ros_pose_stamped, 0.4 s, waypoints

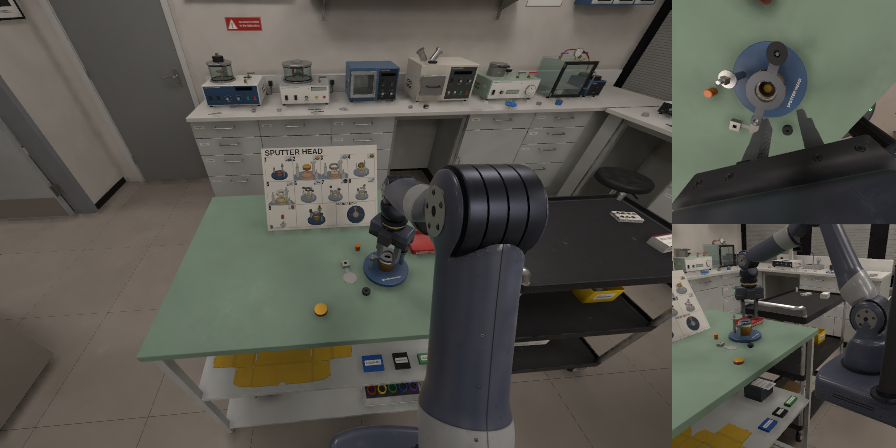R 552 33 111, 0 0 -100, -59 -80 0, 38. Base. Head 2 40. Camera 26 157 674, 76 3 -65, 4 -100 0
pose: {position: {x: 0.5525, y: 0.0329, z: 0.1111}, orientation: {x: 0.950, y: -0.312, z: 0.000, w: 0.001}}
gripper: {position: 0.0383}
base: {forward: 0.0000, left: 0.0000, turn_left: 0.000}
head: {pan: 0.044, tilt: 0.704}

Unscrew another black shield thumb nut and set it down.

pose: {position: {x: 0.5811, y: 0.0020, z: 0.1207}, orientation: {x: 0.793, y: -0.610, z: -0.001, w: 0.001}}
base: {forward: 0.0000, left: -0.0001, turn_left: -0.001}
